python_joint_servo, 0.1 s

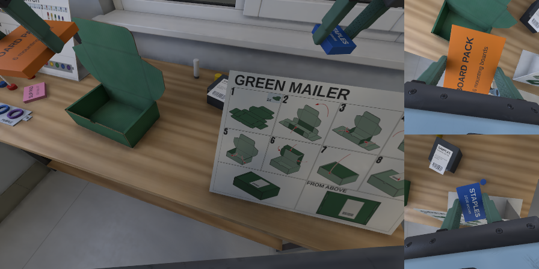R joints 155 50 -87 109 99 -98 58, 508 -245 1088, 38 0 -93, 1 -100 1, 39. L joints 153 53 -84 107 102 -96 43, 508 249 1092, 36 -9 -93, -24 -97 0, 88. Torso joints 312. Base. Camera 218 -5 1205, 62 -4 -79, -6 -100 0
right.servo_j([2.704, 0.880, -1.521, 1.897, 1.728, -1.705, 1.018])
right.gripper.move(0.039)
left.servo_j([2.673, 0.926, -1.474, 1.875, 1.775, -1.675, 0.751])
left.gripper.move(0.088)
torso.move(0.312)
base.move(0.000, 0.000, 0.000)

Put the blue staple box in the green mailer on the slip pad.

right.servo_j([2.705, 0.879, -1.521, 1.897, 1.728, -1.706, 1.019])
right.gripper.move(0.027)
left.servo_j([2.673, 0.927, -1.474, 1.876, 1.775, -1.675, 0.751])
left.gripper.move(0.076)
base.move(0.000, 0.025, -0.022)
